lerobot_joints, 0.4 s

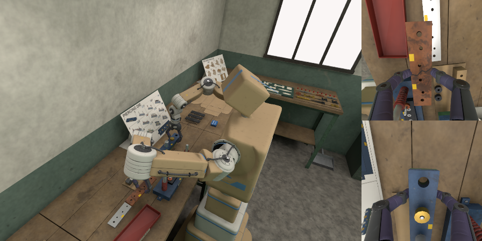R joints 104 0 -125 73 -61 22 -19, 450 -118 56, 0 -1 -100, -100 -6 0, 42, tips 0 -28 145, 0 31 146. L joints 117 49 -125 116 -69 8 -27, 354 341 94, 0 0 -100, 100 -1 0, 36, tips 0 25 145, 0 -28 146. Torso joints 497. Base. Camera -93 849 938, 39 -74 -55, -86 -50 7
{"right_j1.pos": 104.1, "right_j2.pos": 0.2, "right_j3.pos": -124.5, "right_j4.pos": 72.6, "right_j5.pos": -60.7, "right_j6.pos": 21.8, "right_j7.pos": -19.3, "right_grip.pos": 34, "right_thumb_x.pos": 0.0, "right_thumb_y.pos": -28.2, "right_thumb_z.pos": 145.1, "right_index_x.pos": 0.0, "right_index_y.pos": 30.7, "right_index_z.pos": 146.0, "left_j1.pos": 117.0, "left_j2.pos": 48.7, "left_j3.pos": -125.1, "left_j4.pos": 115.6, "left_j5.pos": -68.9, "left_j6.pos": 8.3, "left_j7.pos": -27.0, "left_grip.pos": 29, "left_thumb_x.pos": 0.0, "left_thumb_y.pos": 25.4, "left_thumb_z.pos": 145.1, "left_index_x.pos": 0.0, "left_index_y.pos": -27.6, "left_index_z.pos": 145.6, "t1.pos": 497.3, "forward.pos": 0.0, "left.pos": 0.0, "turn_left.pos": 0.0}

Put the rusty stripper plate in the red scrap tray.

{"right_j1.pos": 104.2, "right_j2.pos": 0.3, "right_j3.pos": -124.5, "right_j4.pos": 72.7, "right_j5.pos": -60.7, "right_j6.pos": 21.9, "right_j7.pos": -19.3, "right_grip.pos": 22, "right_thumb_x.pos": 0.0, "right_thumb_y.pos": 12.9, "right_thumb_z.pos": 123.6, "right_index_x.pos": 0.0, "right_index_y.pos": -26.7, "right_index_z.pos": 109.2, "left_j1.pos": 120.5, "left_j2.pos": 67.1, "left_j3.pos": -131.9, "left_j4.pos": 120.4, "left_j5.pos": -71.7, "left_j6.pos": 2.1, "left_j7.pos": -42.2, "left_grip.pos": 17, "left_thumb_x.pos": 0.0, "left_thumb_y.pos": -14.8, "left_thumb_z.pos": 122.4, "left_index_x.pos": 0.0, "left_index_y.pos": 27.4, "left_index_z.pos": 108.7, "t1.pos": 496.9, "forward.pos": -0.1, "left.pos": 0.1, "turn_left.pos": 0.0}
